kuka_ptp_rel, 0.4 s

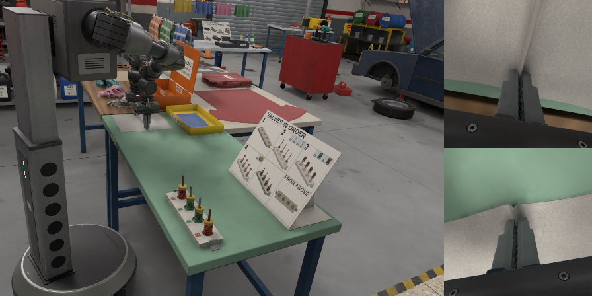R joints 72 -15 -116 71 -64 -9 -77, 420 72 18, 0 0 -100, -97 26 0, 2. L joints 79 31 -122 94 -52 -12 46, 473 267 17, 0 0 -100, -97 26 0, 3. Torso joints 843. Base. Camera -495 -1384 697, 65 64 -41, 73 -67 11

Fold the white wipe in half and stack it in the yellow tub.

R: PTP_REL {A1 1.76, A2 0.43, A3 1.41, A4 2.31, A5 -1.59, A6 0.45, A7 1.53}
R: GRIP(0.0)
L: PTP_REL {A1 1.75, A2 0.75, A3 0.70, A4 2.16, A5 -1.80, A6 0.42, A7 1.23}
L: GRIP(4.0)
